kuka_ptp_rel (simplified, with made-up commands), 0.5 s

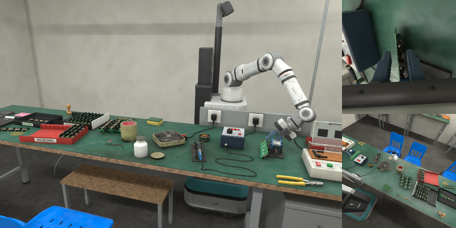R joints 55 62 74 -35 78 56, 275 -531 47, -71 3 -70, 70 -4 -71, 24. Torso joints 466. Base. Camera 65 -1839 569, -24 92 -30, 97 25 0

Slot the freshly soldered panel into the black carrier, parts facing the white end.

PTP_REL {A1 0.61, A2 0.17, A3 1.24, A4 -0.61, A5 -1.59, A6 0.65}
